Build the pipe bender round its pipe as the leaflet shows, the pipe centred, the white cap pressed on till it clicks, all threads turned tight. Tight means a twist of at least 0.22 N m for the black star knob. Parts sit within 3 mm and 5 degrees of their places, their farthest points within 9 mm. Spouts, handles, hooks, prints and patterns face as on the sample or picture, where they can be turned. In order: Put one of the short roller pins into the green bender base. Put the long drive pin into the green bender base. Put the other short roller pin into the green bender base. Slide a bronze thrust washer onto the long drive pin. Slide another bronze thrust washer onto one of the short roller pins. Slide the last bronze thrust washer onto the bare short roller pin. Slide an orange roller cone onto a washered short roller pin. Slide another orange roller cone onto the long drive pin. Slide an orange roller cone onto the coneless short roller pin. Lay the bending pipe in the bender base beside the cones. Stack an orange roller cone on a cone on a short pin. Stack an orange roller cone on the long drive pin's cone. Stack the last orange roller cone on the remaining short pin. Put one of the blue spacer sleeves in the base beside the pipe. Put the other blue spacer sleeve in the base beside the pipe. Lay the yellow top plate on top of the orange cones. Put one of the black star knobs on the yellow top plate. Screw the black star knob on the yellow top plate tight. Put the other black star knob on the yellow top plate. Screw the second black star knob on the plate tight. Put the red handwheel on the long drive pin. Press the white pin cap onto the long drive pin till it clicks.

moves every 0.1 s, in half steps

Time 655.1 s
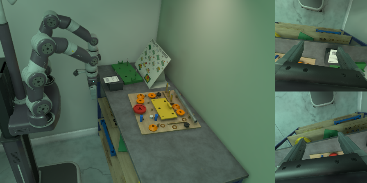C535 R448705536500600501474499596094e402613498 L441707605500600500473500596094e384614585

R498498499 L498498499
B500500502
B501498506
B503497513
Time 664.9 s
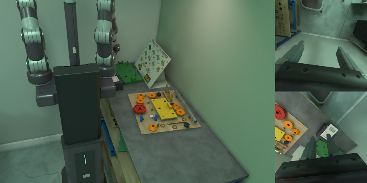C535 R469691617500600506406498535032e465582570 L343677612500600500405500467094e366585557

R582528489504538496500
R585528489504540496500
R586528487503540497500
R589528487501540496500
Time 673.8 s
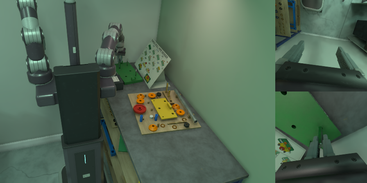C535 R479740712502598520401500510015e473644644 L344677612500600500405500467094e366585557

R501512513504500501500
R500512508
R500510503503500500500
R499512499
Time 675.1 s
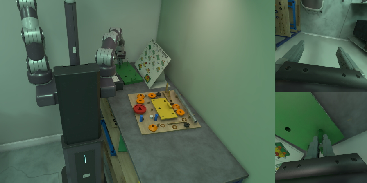C535 R479748714502598522401499510015e473652645 L344677612500600500405500467094e366585557

hold
R500496497
R499492499
R499468499
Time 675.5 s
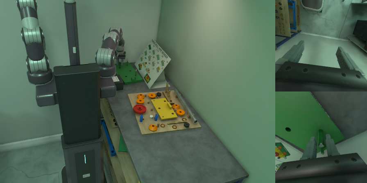C535 R479748714502598522401499510029e473652645 L344677612500600500405500467094e366585557

R501444496500500500503
R518436482500504500500
R538446465497508500500
R561458448497514500500
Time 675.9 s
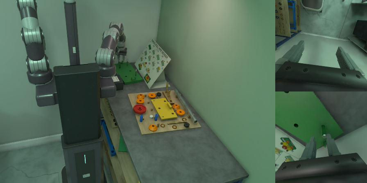C535 R483737711502598522401499513032e475641643 L343677612500600500405500467094e366585557

R579468435497518500500
R588476427497520500500
R589480422494522500500
R589484422494524500500
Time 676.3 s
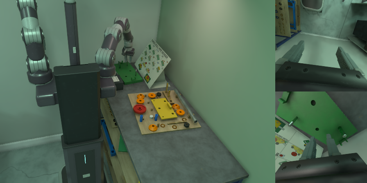C535 R500732697505598520403499526032e484630636 L344677612500600500405500467094e366585557

R588486424494524500500
R586488422496524501500
R586488422497526500500
R588488421497526500500
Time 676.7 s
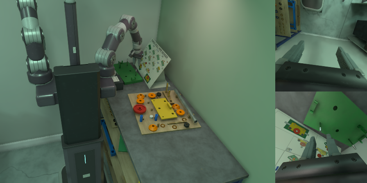C535 R516730684506598517408499540032e494624629 L344677612500600500405500467094e366585557

R586488422496526501500
R585490421496526501500
R586490419496528501500
R585490421496528501500
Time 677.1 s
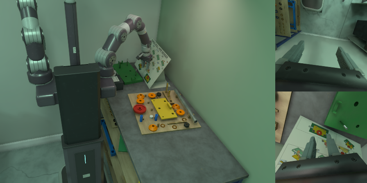C535 R536728666508599513419499558032e504621620 L344677612500600500405500467094e366585557

R586488419497528500500
R586486419497528500500
R585488418496528501500
R585490418496528501500
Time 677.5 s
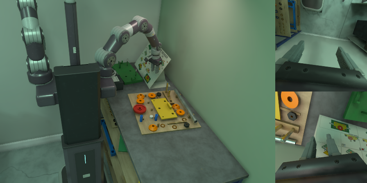C535 R554726651509599509432499573032e514620612 L344677612500600500405500467094e366585557

R585494418496528501500
R585498421497526500500
R581504422497524500500
R565512435499520501500
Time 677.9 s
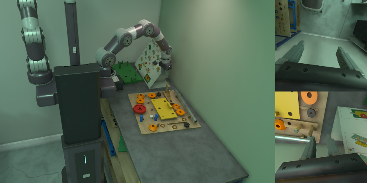C535 R572726635509599506447500585032e523623603 L344677612500600500405500467094e366585557

R547518453499514501500
R524514476499508499500
R507504490
hold
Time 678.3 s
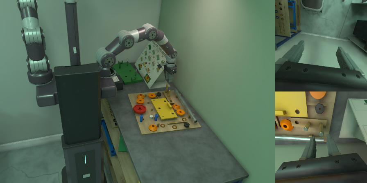C535 R578728628509600505452500588032e527627600 L344677612500600500405500467094e366585557

hold
R499498499
hold
hold
